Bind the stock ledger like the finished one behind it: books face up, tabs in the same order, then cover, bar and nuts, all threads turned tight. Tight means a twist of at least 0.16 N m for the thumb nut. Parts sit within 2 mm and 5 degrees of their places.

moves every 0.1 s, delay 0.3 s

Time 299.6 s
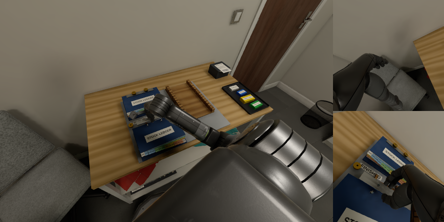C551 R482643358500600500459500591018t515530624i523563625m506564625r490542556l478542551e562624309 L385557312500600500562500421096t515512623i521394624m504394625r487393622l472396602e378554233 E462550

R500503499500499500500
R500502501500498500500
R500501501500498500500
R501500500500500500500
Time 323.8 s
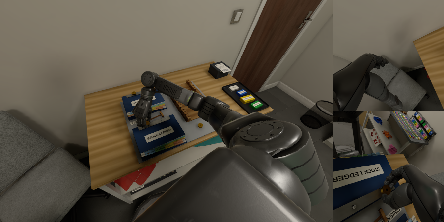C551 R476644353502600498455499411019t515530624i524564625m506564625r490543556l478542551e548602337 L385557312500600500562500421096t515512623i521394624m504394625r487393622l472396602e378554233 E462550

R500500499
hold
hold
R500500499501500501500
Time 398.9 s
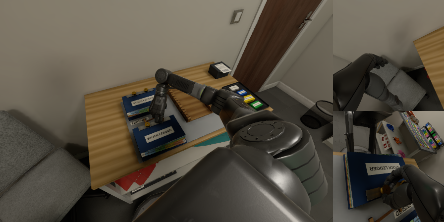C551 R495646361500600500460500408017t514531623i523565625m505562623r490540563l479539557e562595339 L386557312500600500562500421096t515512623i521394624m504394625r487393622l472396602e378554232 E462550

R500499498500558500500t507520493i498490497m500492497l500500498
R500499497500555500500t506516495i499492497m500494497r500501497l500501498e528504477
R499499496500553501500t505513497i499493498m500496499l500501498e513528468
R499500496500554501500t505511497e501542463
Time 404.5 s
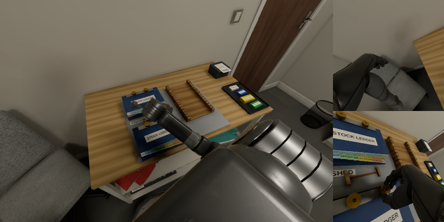C551 R495646361500600500533500594018t515530624i523565625m506563624r490543556l478541551e550629301 L385556312500600500562500421096t515512623i521394624m504394625r487393622l472396602e378554233 E462550

R500499500500442501500t500499500i500501500m500502500
R500499499500439501500t500499500i500502500m500502500
R500499499500439501500t500499500
R500498499500440501500
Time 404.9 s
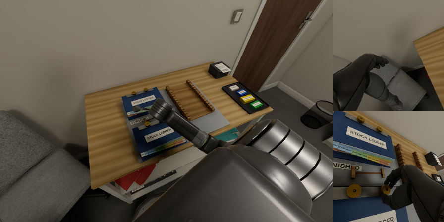C550 R495646361501600499500501600022t515528624i523567626m506564624r490543556l478541551e561627303 L385557312500600500562500421096t515512623i521394624m504394625r487393622l472396602e378554233 E462550

R500497500500442502500
R499497500499444502500
R499498500499445501500e506457538
R500498500500445501500e494464537
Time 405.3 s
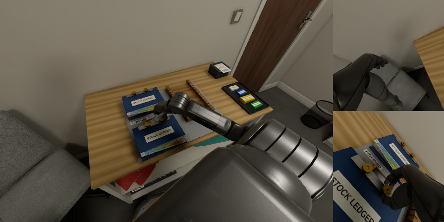C551 R495647361502600500426501568025t515527624i523569626m506566624r490543556l478541551e582612313 L385557312500600500562500421096t515512623i521394624m504394625r487393622l472396602e378554233 E462550

R501498502500444501500
R500498500499442501500
R499498499499440501500m500499500
R499498498500438501500e450500525
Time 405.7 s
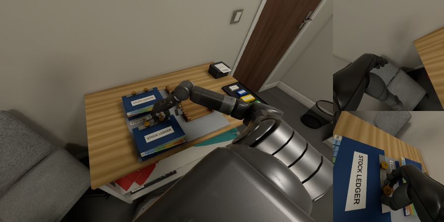C551 R495646361501600500400501499026t516527624i523569626m506566624r490543556l478541551e586595327 L385557312500600500562500421096t515512623i521394624m504394625r487393622l472396602e378554233 E462550

R499498498500438500500
R499498499501440500500t500499501i501499500m500502501r500499502l500499502
R500498499500456499500i501497500r500497510l501498509
R500499499500480499500t501516496i499491498m500494498r500498508l501498507
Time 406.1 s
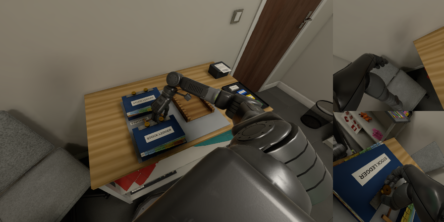C551 R495646361500600500431500427025t515527624i523569626m506566624r490543556l478541551e570596336 L385557312500600500562500421096t515512623i521394624m504394625r487393622l472396602e378554233 E462550

R501500499501511499500t503532488i498484495m500485494r500500502l500500502
R501500498501538500500t504537483i498482493m499483493r500500497l500500497
R501499498500555500500t504533486i498484494m499487495r500500497e548501484
R501499498500561500500t504530488i497485495r500500497l501501498
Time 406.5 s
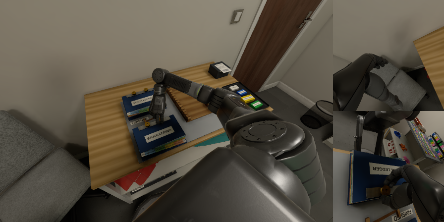C551 R495646361500600500482500402020t515529624i523564625m506564624r490541564l479539558e558594341 L385557312500600500562500421096t515512623i521394624m504394625r487393622l472396602e378554233 E462550

R501499498500563500500t505528489i497487496m501490496r500500497l501501498
R501499498500562500500t505524491i498489497m501491497l501501498
R500499498500560500500t504521493i499490497m500492497r500501497l500500498e542492478
R499499497500558501500t504518495i499491498m500493498l500500498e529508473
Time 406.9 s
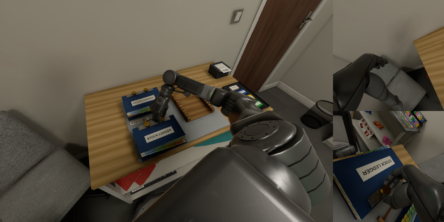C551 R495646361500600500430500429018t514530624i524564625m505563624r490541560l479540555e571595336 L385557312500600500562500421096t515512623i521394624m504394625r487393622l472396602e378554232 E462550

R499499496501557501500t503515496i499492498m500494498l500501498e514533462
R499499497501558501500t503514496i499493498m500495499r499501499l500501499e497552454
R500499498500560500500t503513497i499495499m500496499
R500499498500562500500t504512497r499501499e470551462
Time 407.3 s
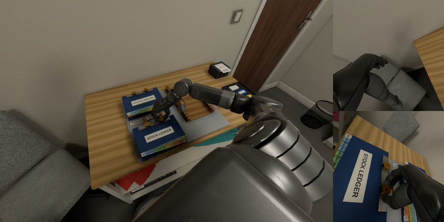C551 R495646361501600500400501501019t515530624i524564625m506563624r490542557l479540552e587593328 L385557312500600500562500421096t515512623i521394624m504394625r487393622l472396602e378554233 E462550

R500499498501562500500i499494498
R499499498501562500500
R499499499501562500500
R499499499501562500500t502513496i499493498m500495498
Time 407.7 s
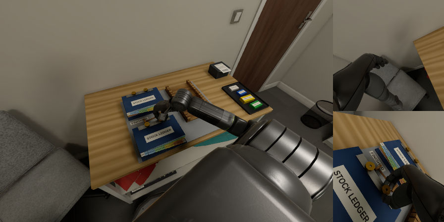C550 R495646361500600499438501578020t515529624i524565626m506564625r490543556l478541551e578617309 L385557312500600500562500421096t515512623i521394624m504394625r487393622l472396602e378554233 E462550

R499499499501553500500t501508498i499496499m500497499
R499498499t500502500i500499500m500499500
R500498499501499499500t500499500i500501500m500501500
R501499500501469500500t501498500i500502500m500501500e537491507
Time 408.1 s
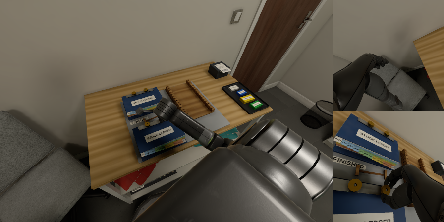C550 R495646361500600499505501600020t516529624i524565625m506564624r489543556l478541551e559627303 L385557312500600500562500421096t515512623i521394624m504394625r487393622l472396602e378554233 E462550

R501499500500450500500t501498500i500502500m500502500
R502499500500441501500i500502500
R501498499500439501500
R500498499500439501500t500499500i500499500
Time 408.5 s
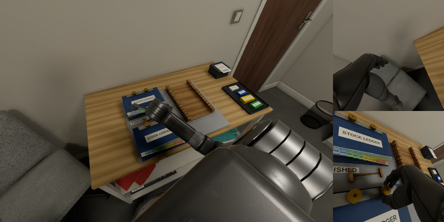C551 R495646361501600500514500599024t515527624i524566625m506566625r489543556l478541551e557628302 L385557312500600500562500421096t515512623i521394624m504394625r487393622l472396602e378554233 E462550

R500497500500440501500i500499500r500499502l500499502
R500497501500443502500t500499500
R499497500499444502500e516454536
R499498500499445502500r500500501e503455539
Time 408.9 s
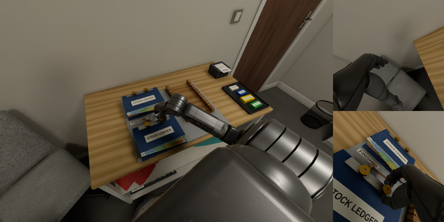C550 R495647360502600500437501578026t515526624i524568625m506567625r489543556l478541551e579615310 L385556312500600500562500421096t515512623i521394624m504394625r487393622l472396602e378554233 E462550

R501498501500445501500i500501500m500501500r500500502l501500502e490468535
R501498501500444501500l500500503
R500498500500441501500r500500502l500500503
R498497499500439501500r500500502
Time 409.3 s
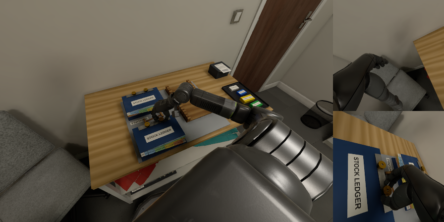C551 R495647360501600500401501512027t515526624i524567625m506567625r490542558l478540553e587598324 L385557312500600500562500421096t515512623i521394624m504394625r487393622l472396602e378554233 E462550

R498498499500438501500r500500502l501500502e448500525
R499498499500438500500r500500502
R500498499500442499500t500503500i500498500m500498500r500499504l501499503
R500498499500463499500t500505500i500495500m500496500
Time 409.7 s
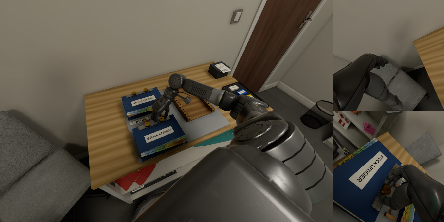C551 R495647361500600500421500439028t515525624i524568625m506568625r490541561l478540556e574596334 L385557312500600500562500421096t515512623i521394624m504394625r487393622l472396602e378554233 E462550

R500498499500490499500t500502500i500495500m500496500
R501499499501521499500t500503499i500499500m500500499
R501499498501544500500t501511497i499497499m500498499r500500499l500500498
R502499499500557500500t502519495i499494498m500495498r500500497l501500497e549500483
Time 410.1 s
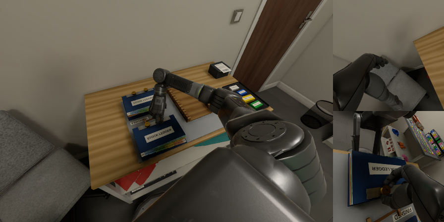C551 R495646361499600500482499402024t515527625i524566625m506566625r490541565l479539559e557594341 L385557312500600500562500421096t515512623i521394624m504394625r487393622l472396602e378554233 E462550

R502499499500562500500t504524492i498490497m499491497
R501499498500562500500r500500497l501501497
R500499498500561500500i498489496m500489496r500500497
R499499498500559501500t504521493l500500498e538496478
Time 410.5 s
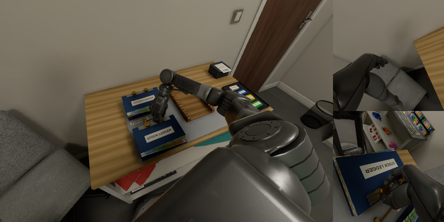C551 R495646361500600500440500420021t514529624i524564625m506565624r490540564l479539558e568595337 L385557312500600500562500421096t515512623i521394624m504394625r487393622l472396602e378554232 E462550

R499499498501557501500t504519494i499490497m500490497r500501497l500500498e525514471
R498498497501556501500l500500498e508540460
R499498498501558501500t504519494m499491497r500501497l500501498e492553455
R500499498501560500500t504519494i499492498l500501498
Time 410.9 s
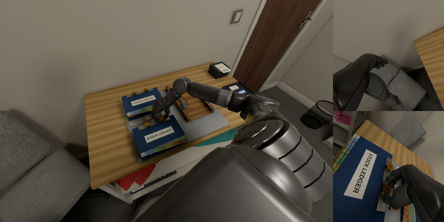C551 R495646361501600499401501489019t514530624i523564625m506565624r490540561l479540555e585592329 L385557312500600500562500421096t515512623i521394624m504394625r487393622l472396602e378554233 E462550

R500499499501561500500t504517495m500492497r500501498
R500499499501562500500t503516495l500501499
R500498499501563500500m500493497r500501499l500501499
R500498499501562500500t502515496i499493498
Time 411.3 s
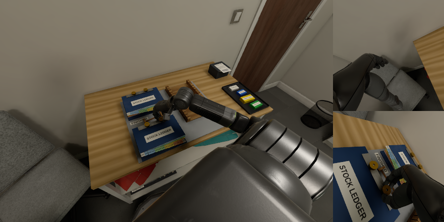C551 R495646361500600499421501561019t515530624i524564625m506565625r490541557l478541552e584609314 L385557312500600500562500421096t515512623i521394624m504394625r487393622l472396602e378554233 E462550

R499498499500562499500
R499498499500547499500
R500498499501525499500
R501498499501508500500t503514496
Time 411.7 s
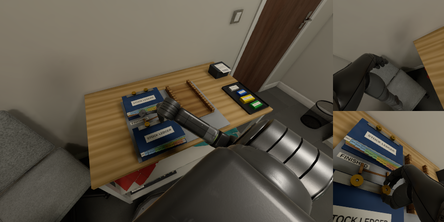C550 R495646361499600500502500600020t515530624i524564625m506564624r490543556l478542551e558627303 L385557312500600500562500421096t515512623i521394624m504394625r487393622l472396602e378554233 E462550

R501498499
hold
hold
hold
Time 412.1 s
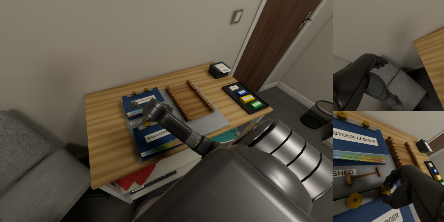C551 R495646361500600500533500594020t514530624i524564625m506565625r490543556l478542551e551629302 L385557312500600500562500421096t515512623i521394624m504394625r487393622l472396602e378554233 E462550

hold
R501498500
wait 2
R501498500500498500500t503510497i499495498m500495498
R501498500500492500500t501503500i500499500m500498500
R501498500500474500500t500499500i500501500m500501500
R501498500500455500500i500502500m500502500
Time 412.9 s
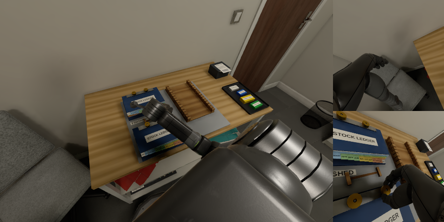C550 R495646361500600500532500595020t515529624i524564625m506565625r490543556l478542551e551629302 L385557312500600500562500421096t515512623i521394624m504394625r487393622l472396602e378554233 E462550

R502499499500444500500t500499500i500502500m500503500e564476514
R502499499500442500500t500499500i500503500m500503500
R501499499500441501500t500497500i500503500
R500499499500441501500r500500501l500500501
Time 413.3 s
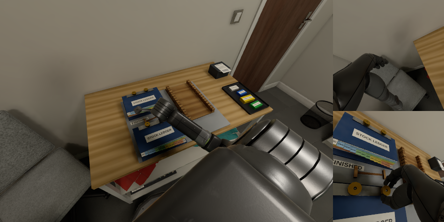C550 R495646361501600500492500600024t515527625i524566625m506566625r490543556l478542551e561627303 L385557312500600500562500421096t515512623i521394624m504394625r487393622l472396602e378554233 E462550

R500499499499443501500r500498503l500500503
R500499500499446501500m500501500r500498506l501498505
R500498500500464502500r500499504l501497504
R500498500500484502500i499501500l501498504
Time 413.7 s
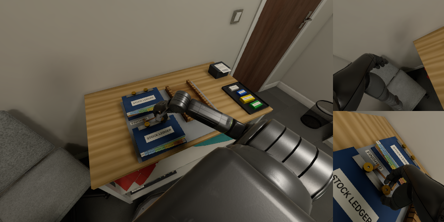C551 R495646361501600500423501564029t515524625i524569625m506569625r490542557l478542552e582612312 L385557312500600500562500421096t515512623i521394624m504394625r487393622l472396602e378554233 E462550

Rr500500502l501499503
Rl500500502
Rr500500502l500500502
Rm500500501r500500502
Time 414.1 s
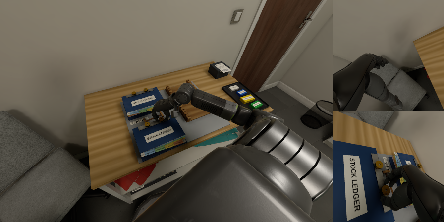C551 R495646361500600500404500527030t515524625i524570625m506570625r490541562l479539557e587601320 L385557312500600500562500421096t515512623i521394624m504394625r487393622l472396602e378554233 E462550

Rr500500502
R500500498r500500502
hold
hold
hold
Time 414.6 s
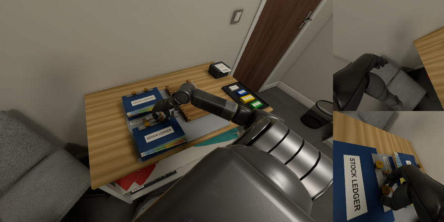C551 R495646361500600500404500527031t515524625i523570625m506570626r490541565l479539560e587601320 L385557312500600500562500421096t515512623i521394624m504394625r487393622l472396602e378554233 E462550

R500499498500498500500
R499499498500497500500t500504500i500498500m500496500
R499499498500497500500t500506500i500495500m500494500
Rt500506500m500494500
Rt500501500i500495500m500494500
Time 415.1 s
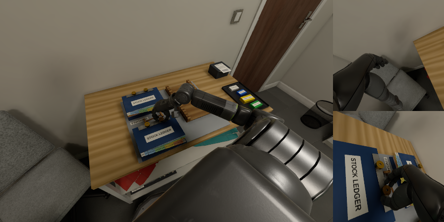C551 R495646361500600500403500526030t515524625i523570625m506569626r490541566l479539560e588601320 L385557312500600500562500421096t515512623i521394624m504394625r487393622l472396602e378554233 E462550

Ri500495500m500499499
Rt500500499i500495500
Rt500502499i500499500m500497499
Rt501518495i499494498m500490497r500500499l500500499
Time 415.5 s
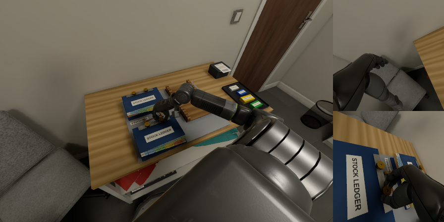C551 R495646360500600500403500524022t515527625i524563626m506565626r490541566l479539560e587601321 L385557312500600500562500421096t515512623i521394624m504394625r487393622l472396602e378554233 E462550

R501499499t503530490i498488495m499484494r500500497l501500497
Rt503531489i498486495m499484493
R501499499500503499500t503530488m499483492r500500497l501501497
R500499499500520499500r500500497e499512489
R500499499500540499500l500500498
R501499499501552500500r500500497l500500498
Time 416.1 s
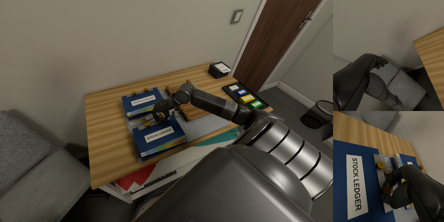C551 R495646360500600500403500524018t515530624i524562625m506564626r490540563l479539557e587601321 L385557312500600500562500421096t515512623i521394624m504394625r487393622l472396602e378554233 E462550

R501499500501552500500t505532486i497485494m500480491l500500498
R502499501501535500500t508535484i497484493m499477489r500501497l500501498
Rt511538481i497483492m498474487l500501498
Rt514538481i497484493r499501498
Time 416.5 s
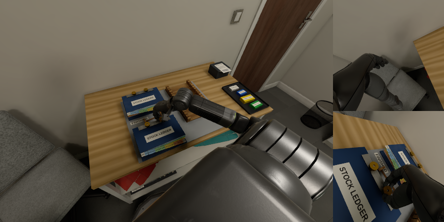C550 R495646360500600500428500569017t511531624i524560625m506566626r491540560l479540554e582612312 L385557312500600500562500421096t515512623i521394624m504394625r487393622l472396602e378554233 E462550

R502498501500501500500l500501499
Rr499501499l500501499
hold
R501499499500496499500t506521493i497491497m498487495
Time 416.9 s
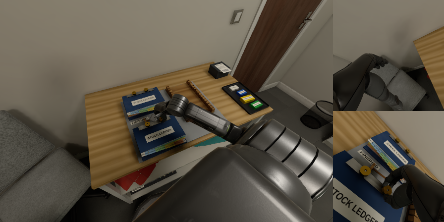C551 R495646360500600500445500583016t511532624i526560625m507565626r490541557l479541552e580615310 L385557312500600500562500421096t515512623i521394624m504394625r487393622l472396602e378554233 E462550

R501499499500489500500t500501500i500499500m500499500r500499500l500499501
R501499500500485500500t500499500i500501500m500501500
R501499500500484500500t500499500i500501500m501501500
R500499499500484500500t500499499i500502499m501501499
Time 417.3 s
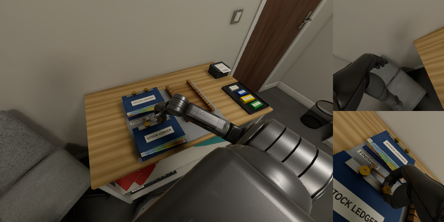C550 R495646360500600500442500582017t511531624i526561625m507566626r490542556l478542551e581614311 L385557312500600500562500421096t515512623i521394624m504394625r487393622l472396602e378554233 E462550

R500499499500484500500t499498499i500502499m500502499
R500499499500483500500t501493500i500507500m500506499r500500502l501499502
R500499500500480500500t502494501i498506501m499504500r500499506l501499504
R500498499500483501500t503497501m499500500l501499503
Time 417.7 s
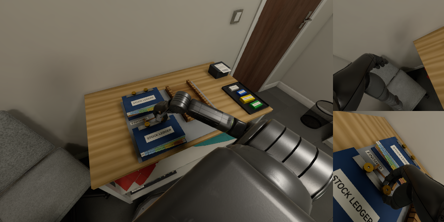C550 R495646360500600500428500570022t512529624i526564625m508568626r490541557l478541552e584610313 L385557312500600500562500421096t515512623i521394624m504394625r487393622l472396602e378554233 E462550

R500498499500491501500r500500503
Rt501501500i499500500r500500502l500500502
R500499499r500500502
R500499499500500500500r500500502
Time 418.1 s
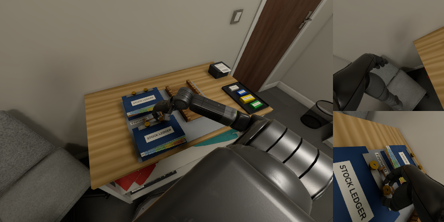C551 R495646361500600500413500550033t514523624i525570625m507572626r490540562l478540555e587605317 L385557312500600500562500421096t515512623i521394624m504394625r487393622l472396602e378554233 E462550

Rr500500502l501500502
Rr500500502
hold
Rt501503500i500497500m500496500l500500501
R500499499t501505500i500495500m500494500
Rt500505500i500495500m500494500
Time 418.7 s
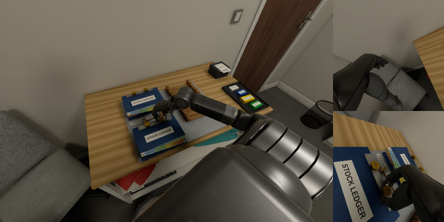C551 R495646360500600500412500548032t514523624i524570625m507570626r490540566l479539559e587604318 L385557312500600500562500421096t515512623i521394624m504394625r487393622l472396602e378554233 E462550

Rt500505500i500495500m500494500
Rt500499500i500495500m500499499
Rt500499500i500495500
Rt501510498i499496499m499493498
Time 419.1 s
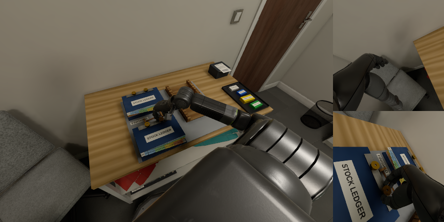C551 R495646360500600500412500548023t515527625i524565625m507565626r490540566l479539559e587604318 L385557312500600500562500421096t515512623i521394624m504394625r487393622l472396602e378554233 E462550

Rt502525492i498489496m499486495r500500497l500500498
Rt503533487i497485494m499482493l501500497
Rt502529489m499484493r500500497
R501499499500504500500t502529489m499483493r500500497l501501498
R501499499500522499500t502531487i498485494m500483492r500500497l501500498e490520486
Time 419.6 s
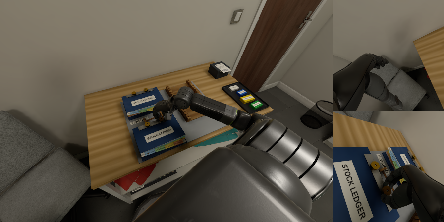C551 R495646360500600500412500548018t516530624i524562625m506564626r490540564l479539558e587604318 L385557312500600500562500421096t515512623i521394624m504394625r487393622l472396602e378554233 E462550

R501499500500543499500t503534485i498483493m500481491r500500497l500500498
R501499500500557500500t505538482i497482492m499478489r500500497l500500498
R502499500501557500500t509539481m498476488l500500498
R502498501501538500500i496484493m501475487r500501498l500501498
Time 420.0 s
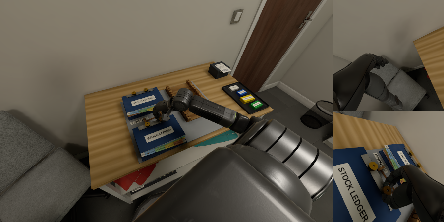C551 R495646360500600500422500563017t513530624i524561625m506564626r490540561l479540555e586607316 L385557312500600500562500421096t515512623i521394624m504394625r487393622l472396602e378554233 E462550

R503498501501518499500t516536482i496483493r500501498l500501498
hold
Rt519537482i495484493m496474486r500501499l500501499
hold
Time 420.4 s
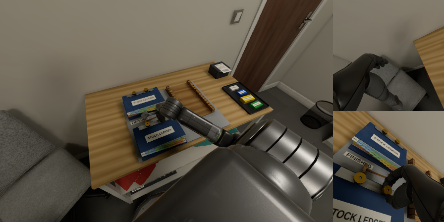C551 R495647360499600500474500597014t505533623i525559624m509565626r490541558l478541552e571622306 L385557312500600500562500421096t515512623i521394624m504394625r487393622l472396602e379554233 E462550

R503498500500496499500t511519494i497492497m498486494
R503498501500490499500t499500500i501500500m501500500r500499500l500499500
R503498501500485500500t500499500i500501500m501501500
R502498500500484500500t499499500i500501500m501501500
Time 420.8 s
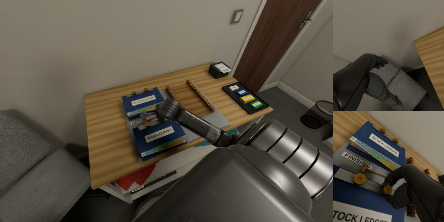C551 R495646360500600500474499597014t505533623i525559624m506566626r490541557l478542551e571622306 L385557312500600500562500421096t515512623i521394624m504394625r487393622l472396602e378554233 E462550

R502499500500484500500t500499500i499501500m501502500
R501499500500484500500t500498499i499501499m501502499
R501499500500476500500t504492500i499507500m501506499r500500503l501500502
R500499500500462500500t507493501i498508500m499504499r500499504l501499505
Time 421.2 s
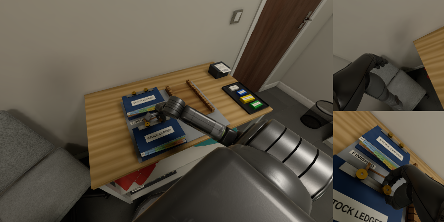C550 R495646360500600500457500590019t505531623i527562625m507568627r490540557l478541551e575619308 L385557312500600500562500421096t515512623i521394624m504394625r487393622l472396602e378554233 E462550

R500498500500462500500t507496502i497507501m499501500r499501505
R500498500500477501500t505499501i498502500m498497500r500500505
Rr500501503l500500502
Rt502500500i500499500r500500502
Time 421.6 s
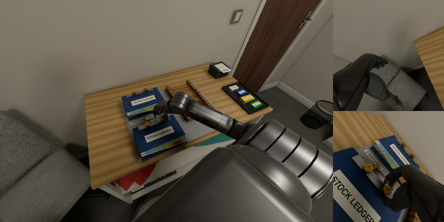C550 R495647361501600500427501568032t510524623i525570625m508573625r490540560l479540555e583612312 L385557312500600500562500421096t515512623i521394624m504394625r487393622l472396602e378554233 E462550

R500498499r500500502l500500502
hold
hold
Rr500500501l500500501
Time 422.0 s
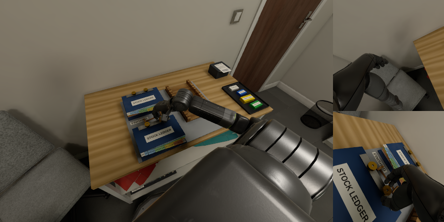C551 R495646361500600500419500559031t515524624i524570625m506570626r490540565l478539558e586607316 L385557312500600500562500421096t515512623i521394624m504394625r487393622l472396602e378554233 E462550

hold
R500498499
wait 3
R500499499
R500499499500502500500t500502500i500498500m500497500
Rt500504500i500495500m500495500
Rt500504500m500494500
R500499498t500504500i500495500m500494500
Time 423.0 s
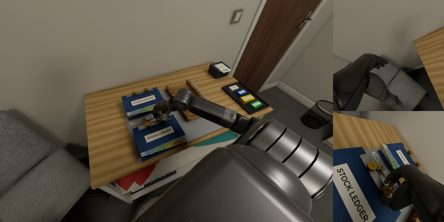C551 R495646361500600500419500559030t515524624i524570625m506569626r490540566l478539559e586607315 L385557312500600500562500421096t515512623i521394624m504394625r487393622l472396602e378554233 E462550

Rt500504500i500495500m500499499
Rt500499500i500495500m500500499
Rt501507498i499497499m500494498
Rt502522493i498491496m500487495r500500497l501500498
